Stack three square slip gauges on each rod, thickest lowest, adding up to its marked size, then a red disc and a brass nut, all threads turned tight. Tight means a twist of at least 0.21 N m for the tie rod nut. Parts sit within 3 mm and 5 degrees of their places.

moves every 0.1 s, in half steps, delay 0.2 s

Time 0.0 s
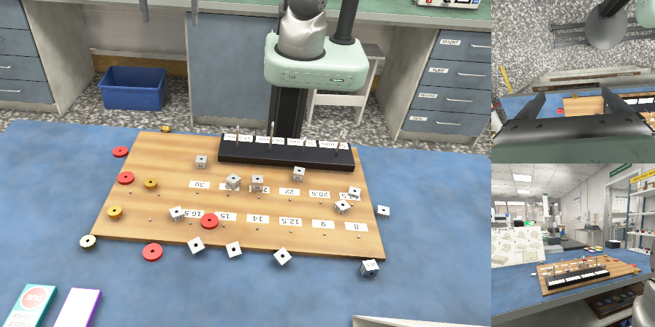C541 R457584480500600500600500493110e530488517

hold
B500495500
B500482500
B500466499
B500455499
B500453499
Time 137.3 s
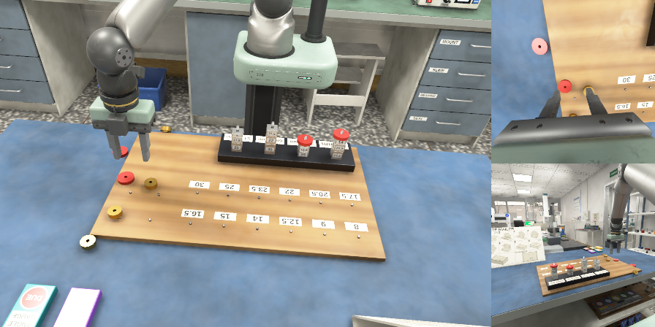C541 R443628399500600500600500492049e494526463

R496526500
hold
R500502500
hold
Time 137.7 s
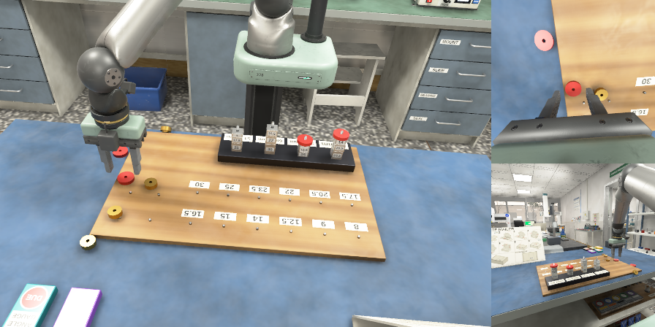C541 R439635398500600500600500492049e489533459

hold
R500514500
R501526502
R501528502
R500520500
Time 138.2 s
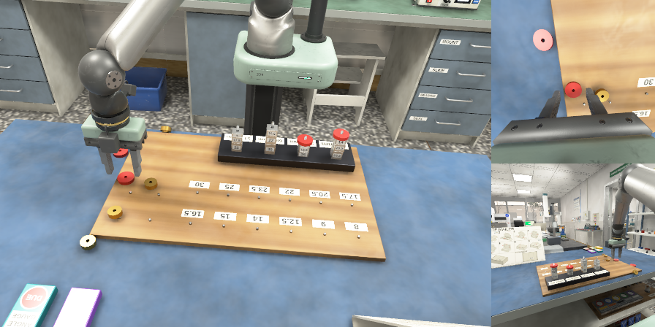C541 R439637398500600500600500492049e489533459

R500510500
hold
R500500500
hold
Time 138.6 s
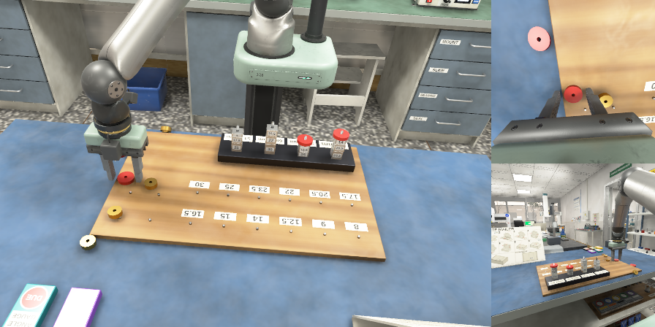C541 R439641398500600500600500492049e488536458

R500500500500500500460
R500500500500500500460
R500500500500500500461
hold
hold
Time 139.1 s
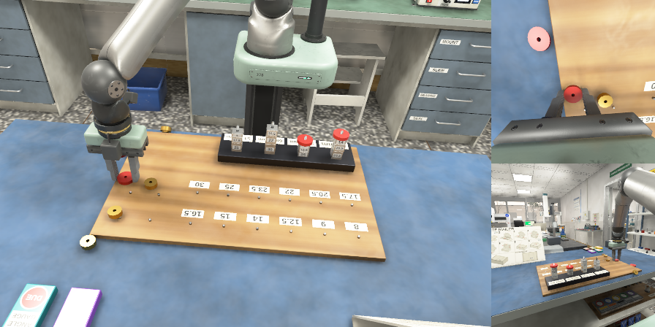C541 R439641398500600500600500492035e488536458

hold
R500488500
R507474501
R530462509
R557456516
R581456521503500501500e563440518
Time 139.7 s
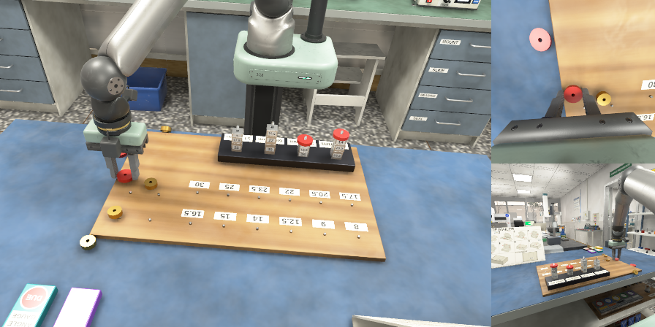C541 R440638398500600500600500492035e489534459

R594458525
R601462526
R600464528
R602464528503500501500
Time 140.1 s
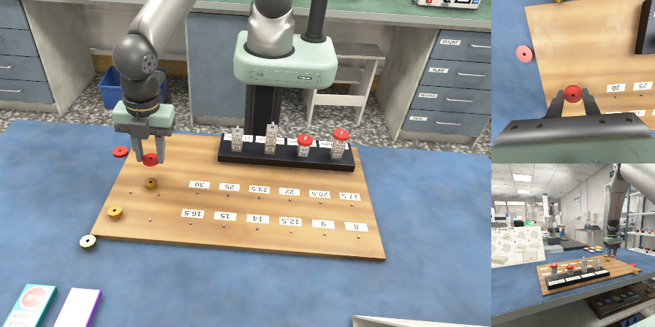C541 R456629403499600500600501492035e501521464

R601464526
R601464526
R599466527502500499500
R599466527503500501500
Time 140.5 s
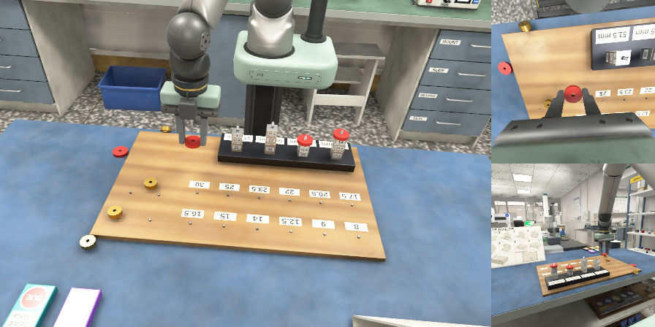C541 R478621409498600501600502492035e515509472

R599466527
R599468527
R594474526502500499500
R579486520
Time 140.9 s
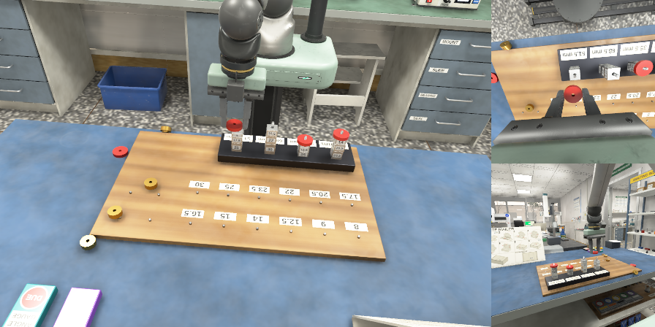C541 R501613415498600502600503492035e525501482

R557498515
R530510509
R512516501
R502512499
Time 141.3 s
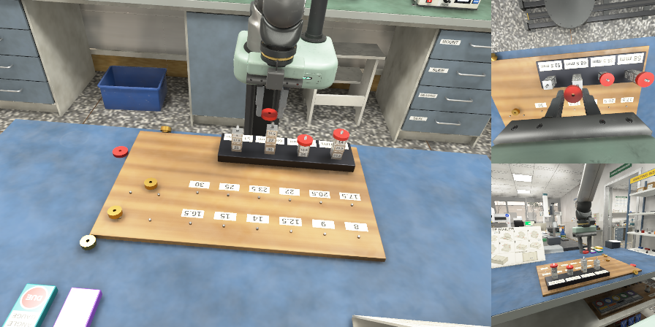C541 R518610419498600503600502492035e531497489

hold
hold
hold
R500508500
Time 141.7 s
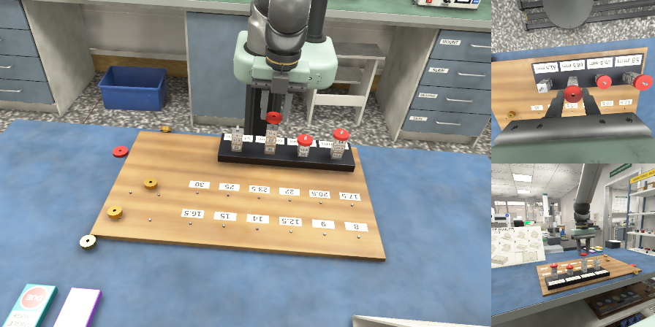C541 R519612420498600503600502492035e532497488

R500516500
R500518500
R501516497
R501514497
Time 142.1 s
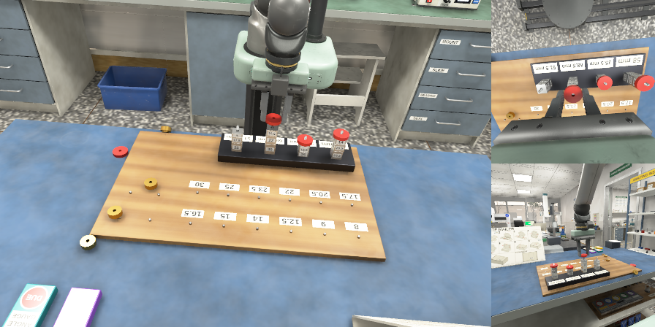C541 R519614420498600503600502492035e532498487

R500512500498500501500
R500508500495500498500
R500502500494500496500
R498500501497500497500
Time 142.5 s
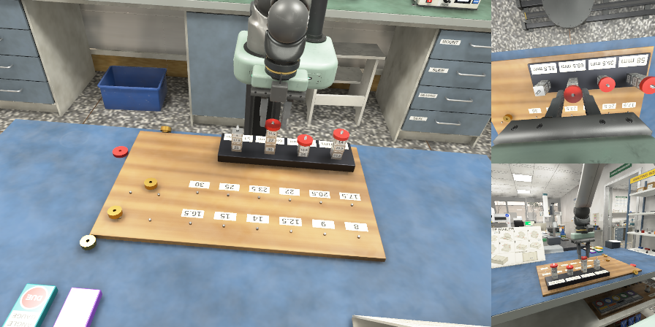C541 R519617419498600502600502492035e532499485

hold
hold
R500500500500500500515
hold
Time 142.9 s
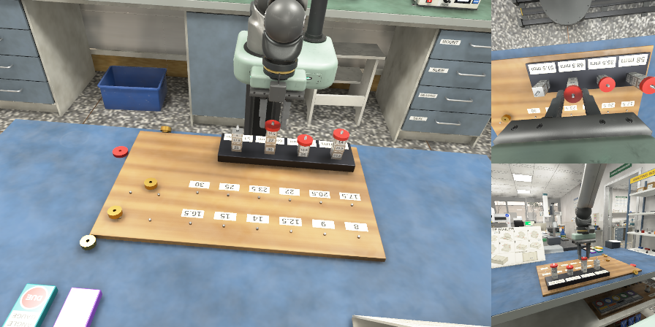C541 R519618420500600499600500492035e531498486

hold
hold
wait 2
R498484501
R494470501500504500500
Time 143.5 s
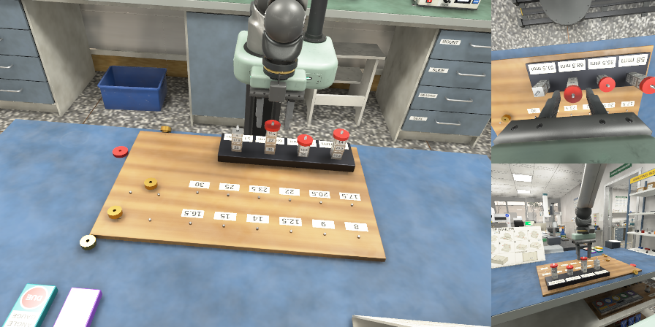C541 R519618420500600499600500492050e531498486

R470466502500512500500
R443474503500520500500e489494509
R417490506499528498500e483502496
R406506504500534500500
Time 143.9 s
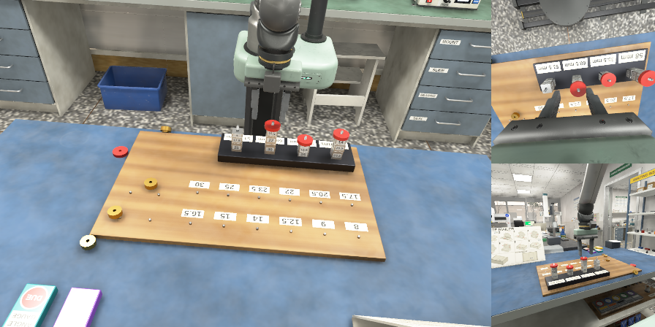C541 R515612420500600499599500486050e530497489

R403516503502536499500
R408520505500536500500
R413520505500536500500
R418518503500536500500
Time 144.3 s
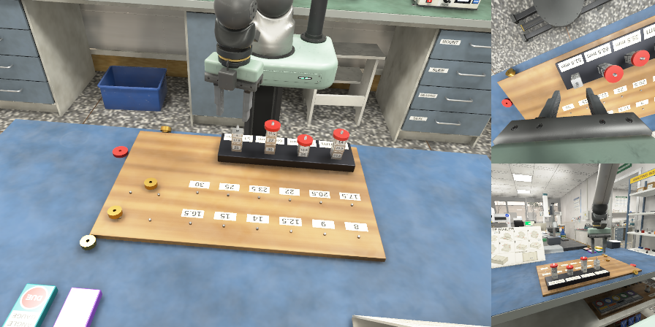C541 R494613421500600500592500461050e525498486

R421518504500538500500
R421520504500538500500
R421518504501536502500
R419518505501536502500
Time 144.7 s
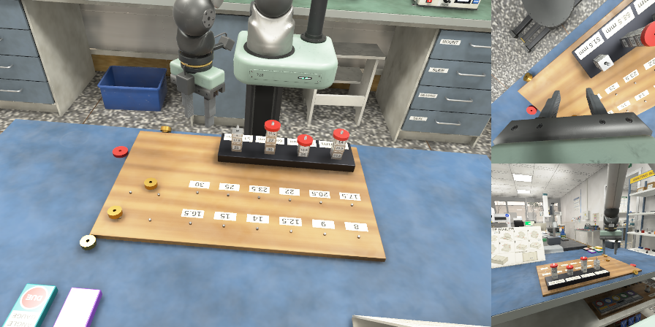C541 R476617422501600500577499437050e519502480

R419518505500536500500
R417520504500538500500
R417520504500538500500
R413522505498536501500
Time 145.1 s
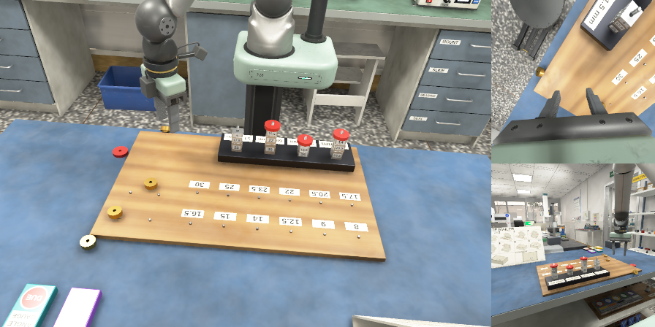C541 R458622423500600500557500418050e512508474

R408530505498536501500
R408538505500534500500
R427548503500528500500
R451550502501520502500
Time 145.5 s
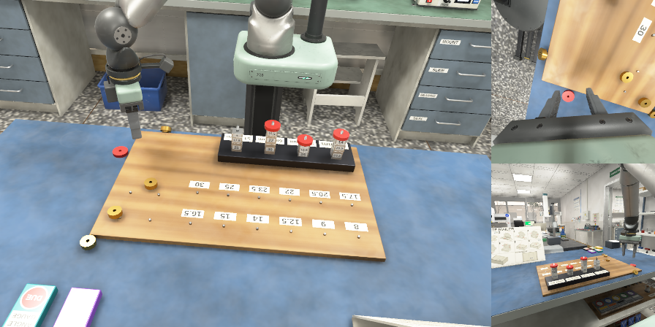C541 R438628424500600500531500405050e501517467

R478540501501510502500
R495528498498504501500
R500514500
hold
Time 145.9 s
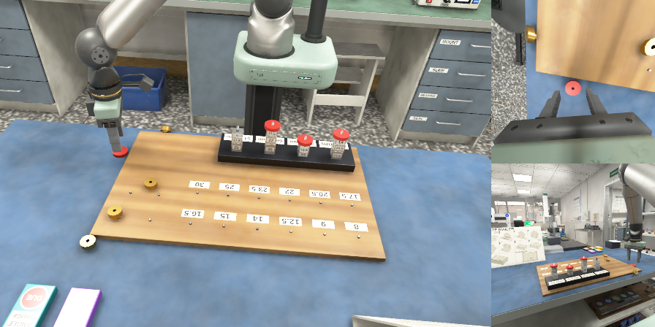C541 R429637424500600500519500402050e493526462

hold
hold
R500506500500508500500
R500512500500514500500
R500518500500516500500
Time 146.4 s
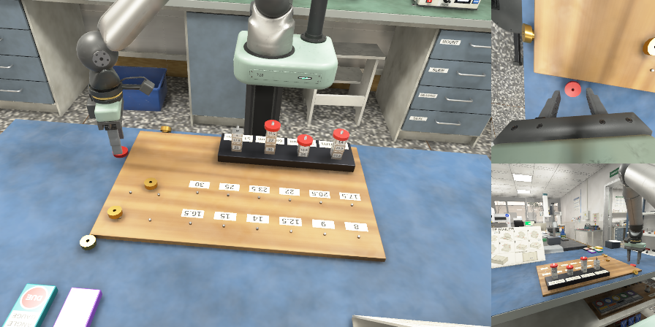C541 R429638424500600500518500402050e492527462

R500520500500516500500
R500520500500510500500e503514488
R500514500
R500508500
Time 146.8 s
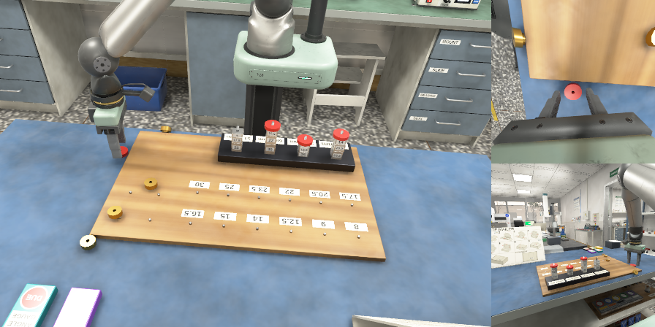C541 R429642424500600500507500400050e492529460

hold
hold
R500500500500500500460
R501500502500500500460
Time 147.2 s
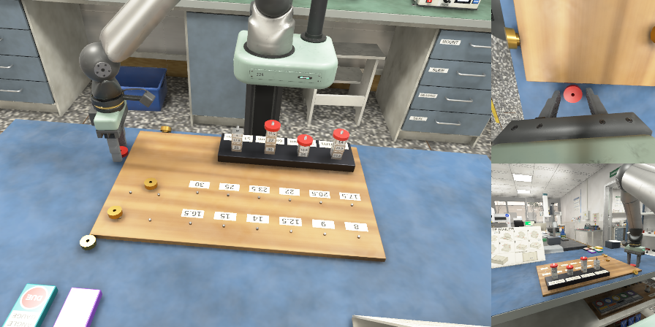C541 R429644424500600500506500400050e493531459

R501500502500500500460
R500500500500500500490
R499500498500500500490
R500500500500500500490
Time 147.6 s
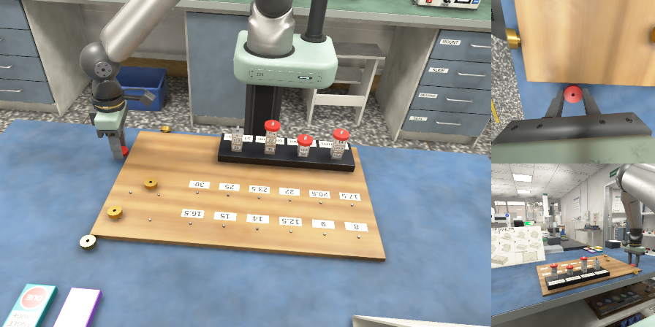C541 R429644424500600500506500400035e493531459

hold
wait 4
R502486499
R506472499500498500500
R530462498500488500500
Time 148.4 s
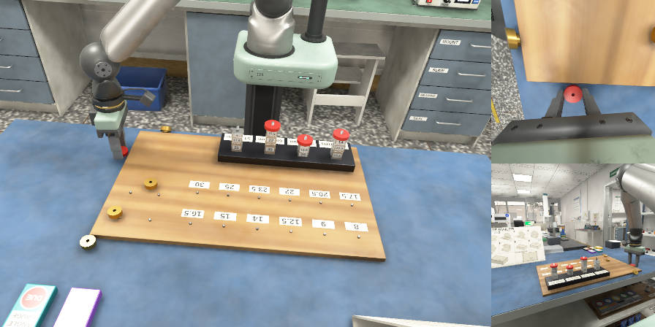C541 R429644424500600500506500400035e493531459

R557456497502478499500
R579454496503472501500
R588460496503466501500
R588464496502464499500
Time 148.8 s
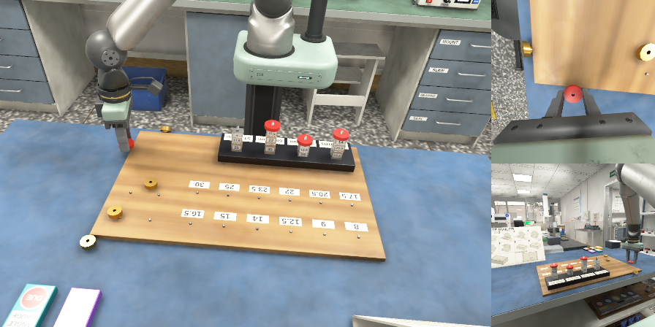C541 R436636424500600500514500401035e498524462

R583468496502464499500
R581470495502462499500
R579470496502462499500
R577470497502464499500
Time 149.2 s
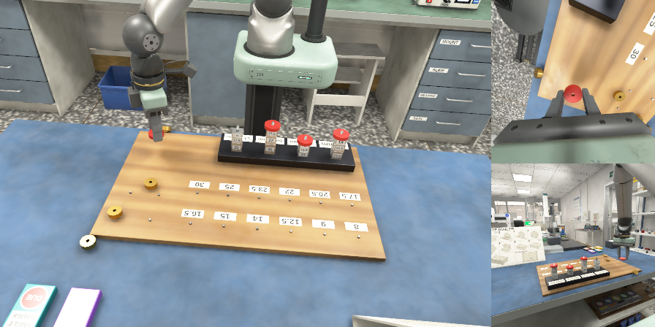C541 R455628423499600501540501408035e510513468

R579470496502464499500
R581470495502462499500
R583468496502464499500
R588470496502466499500
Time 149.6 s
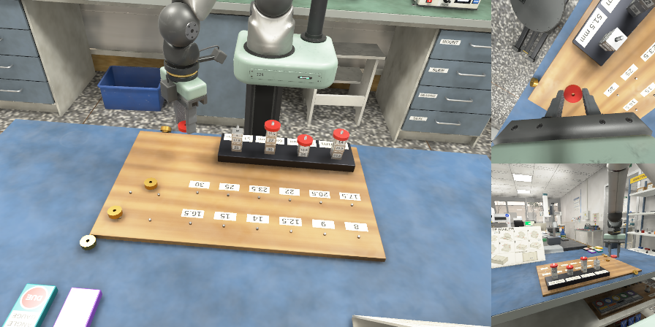C541 R472621422499600502565502424035e518506475

R590474496504468498500
R575484496502474499500
R556498497502484499500e525496511
R532510499499492498500e517504499
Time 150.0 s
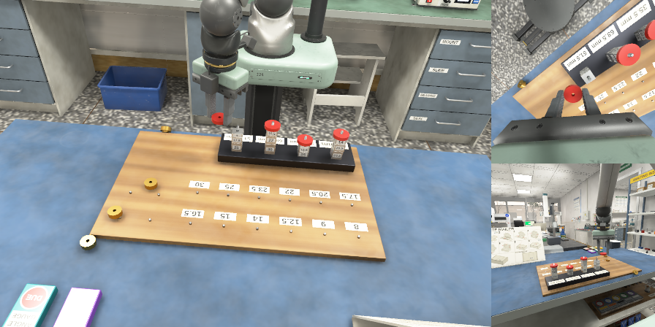C541 R492615421499600503583503444035e526500482

R513516499499496498500e506506493
Re499504494
hold
R500500500
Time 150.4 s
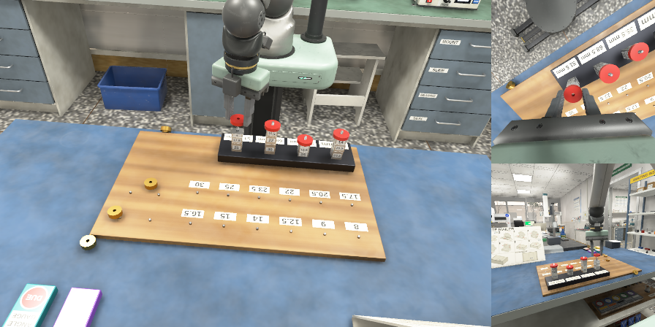C541 R500616421499600503587502451035e529500483

hold
R500502500
R500508500
R499516498
R499518498
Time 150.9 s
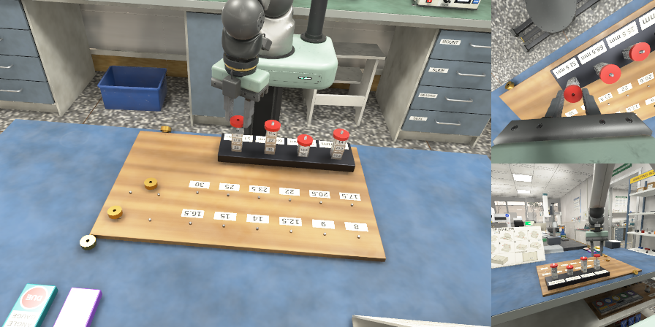C541 R500617421499600503587502451035e529501483

R501514497
R502514499
R499514498498500501500
R500510500496500500500
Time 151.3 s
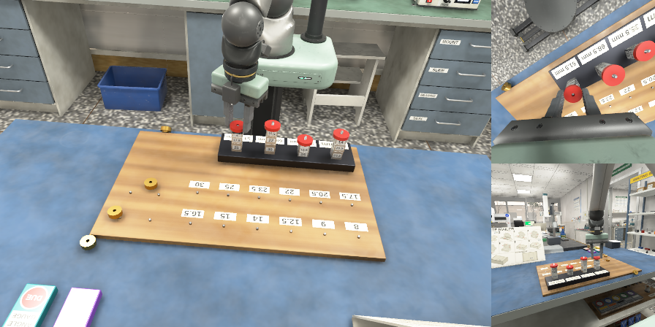C541 R500620421499600503587502451035e529502481

R498502501493500499500
hold
hold
hold
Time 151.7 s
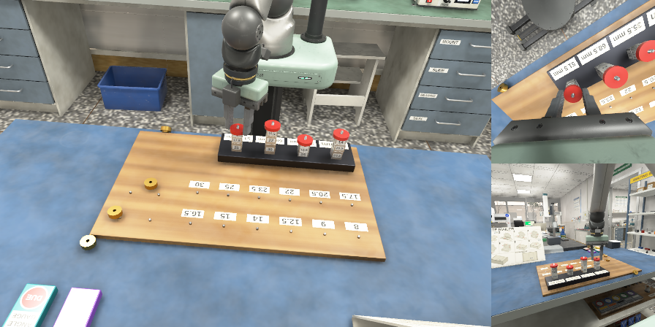C541 R500622421500600500587500451035e528502481

R500500500500500500515
hold
hold
hold
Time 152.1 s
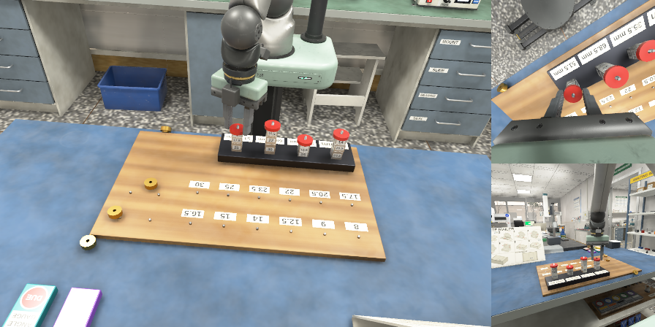C541 R500622421500600500587500451050e528502481

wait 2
R500488500500500500495
R497478499500498500500
R482478488498492501500
R462486477500486500500
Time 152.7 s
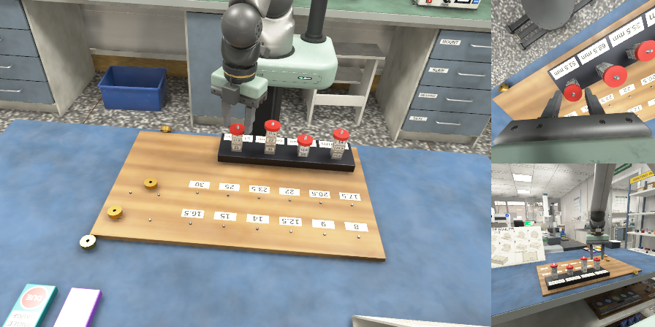C541 R500620421500600500587500451045e528501481

R444496466500478500500
R431504456500470500500
R428508455500468500500
R430510459500468500500
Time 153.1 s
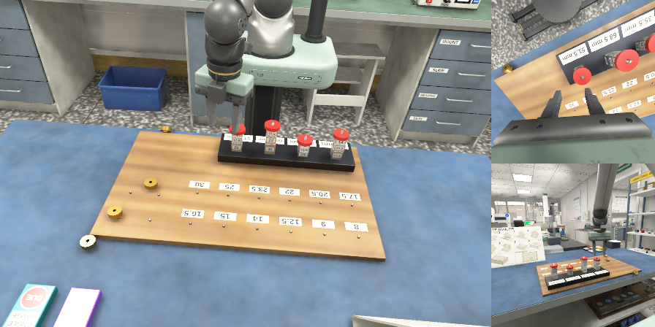C541 R490618415500600500593500463045e524503480

R433510462500466500500
R435512461500466500500
R434514459500466500500
R434516459498466501500
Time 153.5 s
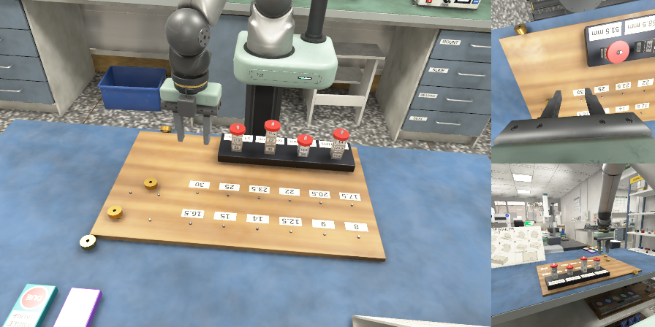C541 R474620406500600500599500488045e514510471

R434522459498468501500
R435530461500468500500
R449540468500474500500
R467544479498484501500
